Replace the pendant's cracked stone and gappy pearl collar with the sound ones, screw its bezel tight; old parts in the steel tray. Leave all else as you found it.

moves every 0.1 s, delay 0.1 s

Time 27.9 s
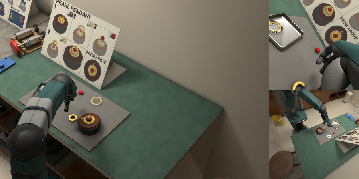C545 R445774501495600495517506598033t515514610i515581610m506543574e437693389

R542498469503506496500
R533502476502505497500
R523504485502503498500
R513503493
R506501497
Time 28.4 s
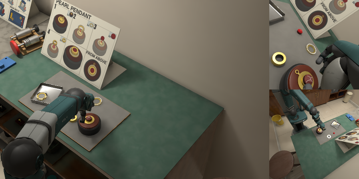C545 R461774490500600500525500597033t515514610i515581610m506543574e437691380

R502500499499500500500
hold
R501500500500500500500
hold
hold
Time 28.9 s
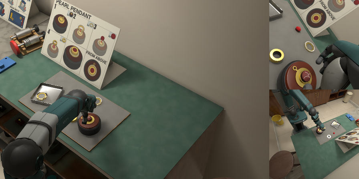C545 R462774489500600500525500597033t515514610i515581610m506543574e437691380

R500507500t501504497i501495497
R500514500
R500513500t501504497i501495498
R500507499t500503499i500495500
R500503499i500498499
